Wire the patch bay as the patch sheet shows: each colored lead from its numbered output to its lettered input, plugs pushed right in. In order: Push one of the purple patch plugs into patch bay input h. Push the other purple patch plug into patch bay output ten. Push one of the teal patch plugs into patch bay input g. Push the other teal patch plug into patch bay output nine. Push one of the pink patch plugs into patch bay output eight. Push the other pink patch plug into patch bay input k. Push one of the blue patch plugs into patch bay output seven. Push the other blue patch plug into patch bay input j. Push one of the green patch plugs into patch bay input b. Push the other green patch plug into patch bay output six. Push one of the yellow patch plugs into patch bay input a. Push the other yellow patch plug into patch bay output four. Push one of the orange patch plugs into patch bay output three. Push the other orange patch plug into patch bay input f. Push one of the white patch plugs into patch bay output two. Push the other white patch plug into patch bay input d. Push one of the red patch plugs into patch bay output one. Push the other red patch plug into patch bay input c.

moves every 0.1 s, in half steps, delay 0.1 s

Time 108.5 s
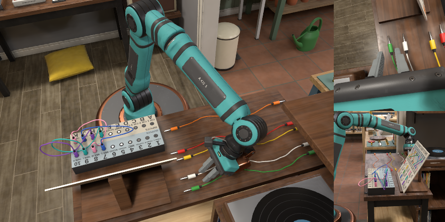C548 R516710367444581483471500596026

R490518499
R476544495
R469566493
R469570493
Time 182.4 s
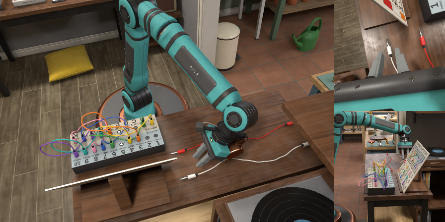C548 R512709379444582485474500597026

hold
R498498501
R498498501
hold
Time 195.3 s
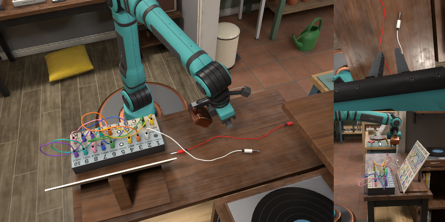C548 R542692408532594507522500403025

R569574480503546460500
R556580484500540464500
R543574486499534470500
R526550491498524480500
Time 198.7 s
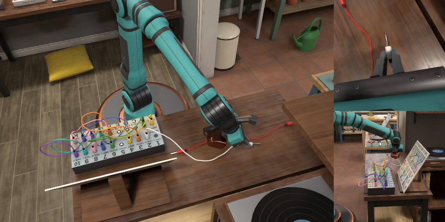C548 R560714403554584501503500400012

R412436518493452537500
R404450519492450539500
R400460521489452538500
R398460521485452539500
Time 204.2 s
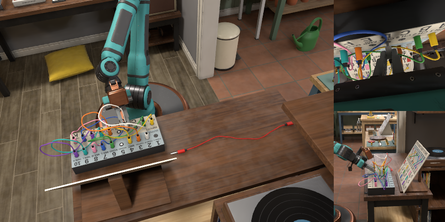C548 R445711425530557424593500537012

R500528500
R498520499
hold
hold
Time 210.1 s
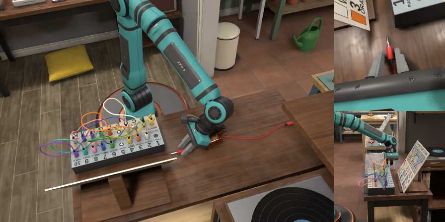C548 R499727404443581485473500596025

R499498502
R499496502500500500475
hold
R498498501
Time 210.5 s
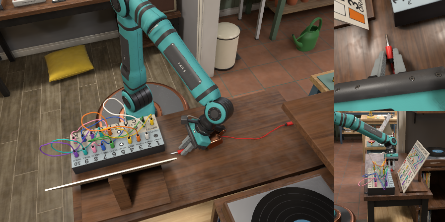C548 R499727404443581485473500596013

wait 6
R497496503
hold
hold
hold
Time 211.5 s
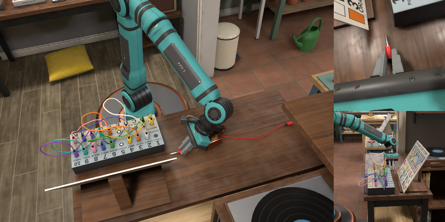C548 R499727404443581485473500596012

R499468502499504498500
R498436501500510494500
R495404505502520486500
R490396506504528476500
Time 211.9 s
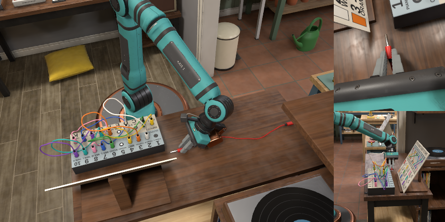C548 R499721404445582486477500597012

R484400509505534468500
R478412510505540460500
R477428511501542456500
R475442513498544454500
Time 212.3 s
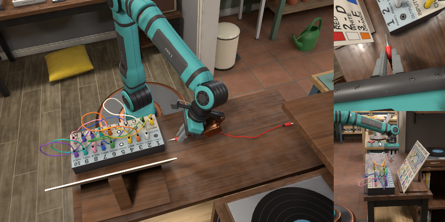C548 R496706405458591498495500600012

R474452515495542456500
R475460514492542457500
R474464514489544455500
R474470514486544456500
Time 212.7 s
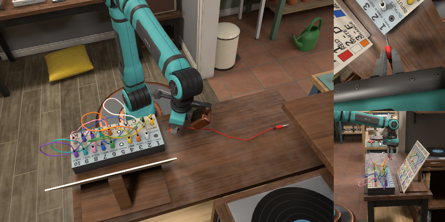C548 R492696408489599503525500597012

R473474514481544458500
R472478515479544461500
R472482515476544463500
R471486514475544463500
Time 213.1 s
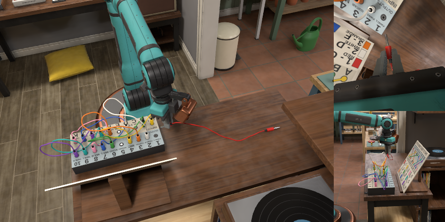C548 R487692410514599492551500586012

R471490514473544465500
R469494516469546468500
R470498518468546472500
R472500517465546473500
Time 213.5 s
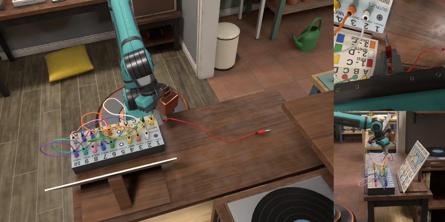C548 R482690412529591469573500568012

R471504515463546476500
R472510514461546479500
R474522514460544481500
R476534514459540483500
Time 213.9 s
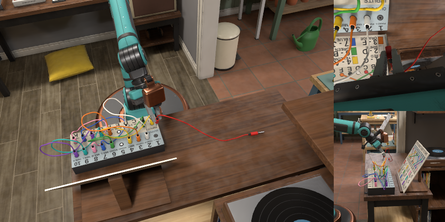C548 R477692415529576442590500544012

R484548510462530487500
R493554508471520491500
R499540504482510496500
hold
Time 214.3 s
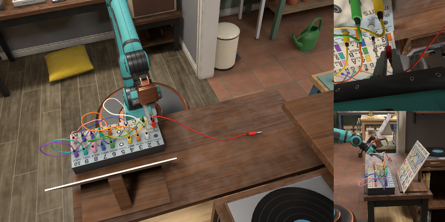C548 R474700416522560423596500528012

hold
R502500501
hold
hold
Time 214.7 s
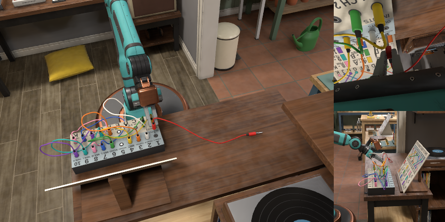C548 R474702416522558422596500527012

hold
hold
R500510500
R500522500502500501500
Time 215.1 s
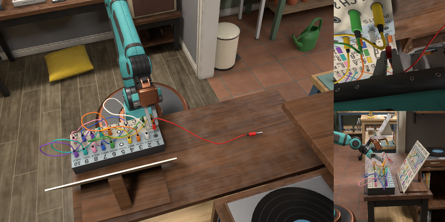C548 R474702416522558422596500527012

R500528500
R500524500
R500520500
R499524502
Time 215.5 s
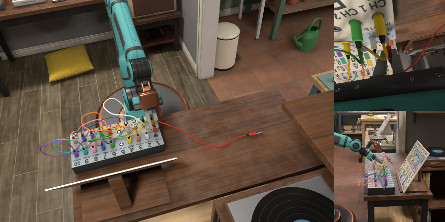C548 R474706416522558422596500527013

R498524499
R498524499500500500500
R498524499
R498526499
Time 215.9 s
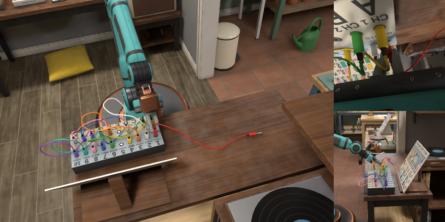C548 R474710416523558422596499527012

R498530499
R498534499
R498524501
hold
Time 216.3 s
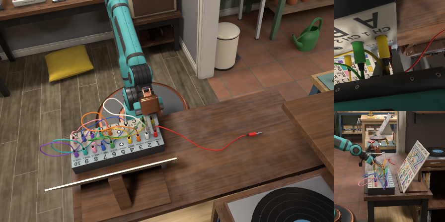C548 R474713416523557421596499527012

hold
R498506501
R498498501
R498496501
hold
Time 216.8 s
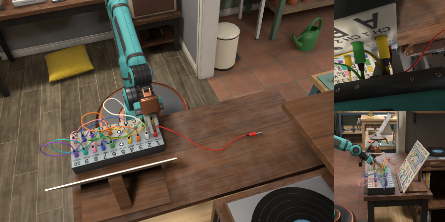C548 R474713416523558422596499527012

hold
R498496501500500500513
hold
hold
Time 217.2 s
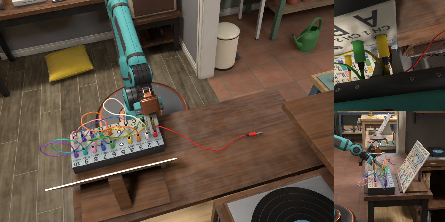C548 R474713416522559422596499527026

hold
R500498500
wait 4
R502498501
R502500499
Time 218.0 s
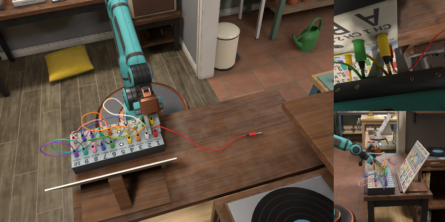C548 R474712416522559422596499527025

hold
hold
hold
R493480525502504501500
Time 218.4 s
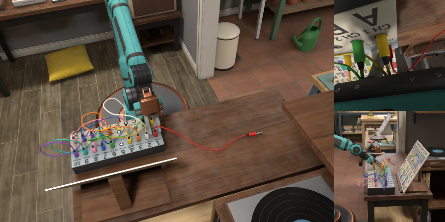C548 R474713416522559422596499527025

R488462549506508502500
R484440574510512503500
R489432582515516504500
R509434564521522505500
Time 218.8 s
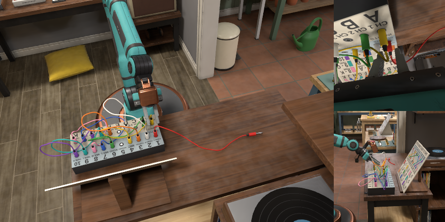C548 R472706425518562424598499522025

R534440540526528503500
R556446518530532503500
R576448504534536502500
R593450493540542501500
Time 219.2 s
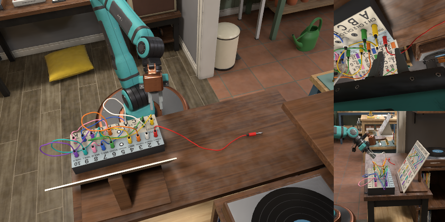C548 R478695432504574433600499505025

R606452486542544497500
R609454485544546494500
R607464487543546491500
R604476488542546488500
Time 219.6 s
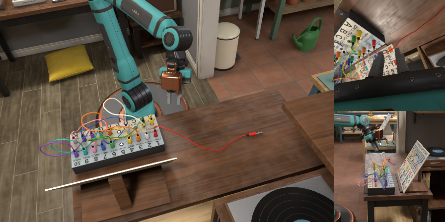C548 R496686430490588454597499477025

R603492488543546484500
R600502488542544481500
R597510488539544479500
R595514488537546476500
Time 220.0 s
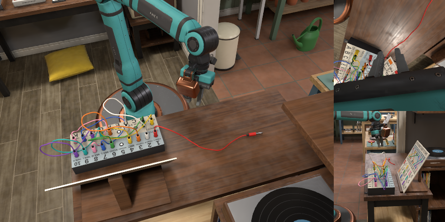C548 R516685427491598484585499448025

R596516488535546474500
R597516487533546471500
R598516489531544469500
R595516489530546465500
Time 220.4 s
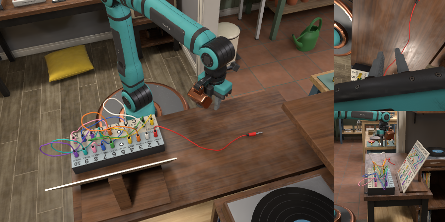C548 R533688425505600505567500426025

R594516488526546462500
R593520488524546460500
R592532489519546460500
R585548488518546460500
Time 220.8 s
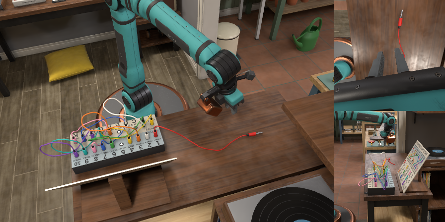C548 R550692423530594514543500410025

R573568491514542462500
R559578491509538465500
R546576494505532470500
R533564494504526476500
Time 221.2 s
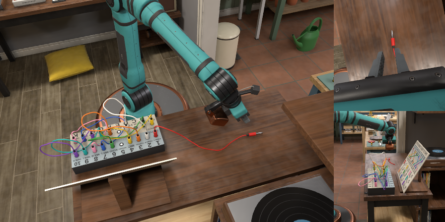C548 R562705422552585511521500402025

R519538496
hold
hold
hold
